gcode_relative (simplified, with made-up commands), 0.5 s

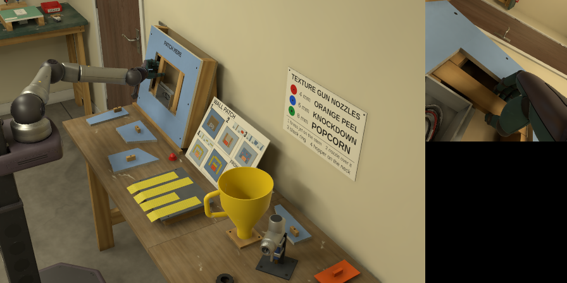R 752 359 239, 97 4 -25, -5 100 -2, 31, tips 16 23 123, 22 69 126, 4 68 125, -13 69 121, -27 64 109. Base. Camera -239 -1824 1334, 43 73 -53, 86 -50 1

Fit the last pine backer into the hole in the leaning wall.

G91 G1 X-13.1 Y0.6 Z2.4 A0.0 B0.0 C0.0 S15.7
M100 (base) 0.6 0.3 -0.1
